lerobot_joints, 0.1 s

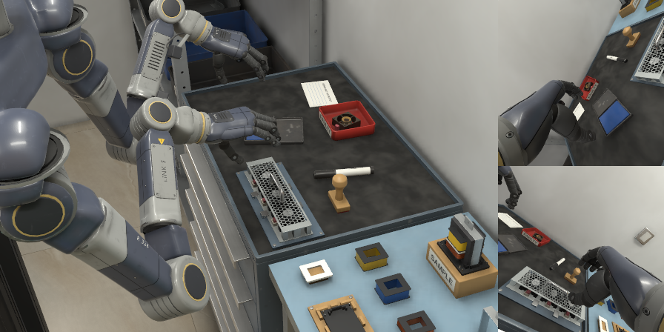R joints -18 35 -58 104 -26 -89 60, 421 146 167, 44 14 -89, 87 20 46, 60, tips 15 9 124, 21 84 125, 4 84 125, -12 85 121, -28 87 109. L joints 43 27 10 109 37 -101 -57, 436 434 164, 26 16 -95, -92 34 -20, 80, tips 15 1 124, 24 -94 125, 6 -94 125, -10 -40 66, -22 -40 60. Torso joints 612. Base. Camera 304 -918 928, 8 79 -60, 99 -14 -6
{"right_j1.pos": -17.8, "right_j2.pos": 34.7, "right_j3.pos": -58.3, "right_j4.pos": 103.6, "right_j5.pos": -26.5, "right_j6.pos": -89.3, "right_j7.pos": 59.5, "right_grip.pos": 63, "right_thumb_x.pos": 14.7, "right_thumb_y.pos": 8.9, "right_thumb_z.pos": 124.3, "right_index_x.pos": 21.3, "right_index_y.pos": 84.4, "right_index_z.pos": 125.1, "right_middle_x.pos": 4.0, "right_middle_y.pos": 84.0, "right_middle_z.pos": 125.1, "right_ring_x.pos": -12.5, "right_ring_y.pos": 84.9, "right_ring_z.pos": 121.4, "right_little_x.pos": -27.6, "right_little_y.pos": 86.8, "right_little_z.pos": 109.4, "left_j1.pos": 42.5, "left_j2.pos": 27.2, "left_j3.pos": 9.7, "left_j4.pos": 108.8, "left_j5.pos": 37.0, "left_j6.pos": -101.3, "left_j7.pos": -57.2, "left_grip.pos": 83, "left_thumb_x.pos": 15.1, "left_thumb_y.pos": 0.6, "left_thumb_z.pos": 124.3, "left_index_x.pos": 23.8, "left_index_y.pos": -94.2, "left_index_z.pos": 125.2, "left_middle_x.pos": 6.2, "left_middle_y.pos": -94.3, "left_middle_z.pos": 125.2, "left_ring_x.pos": -9.8, "left_ring_y.pos": -40.5, "left_ring_z.pos": 66.1, "left_little_x.pos": -21.6, "left_little_y.pos": -39.5, "left_little_z.pos": 59.7, "t1.pos": 611.5, "forward.pos": 0.0, "left.pos": 0.0, "turn_left.pos": 0.0}

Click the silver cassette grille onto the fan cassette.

{"done": true}
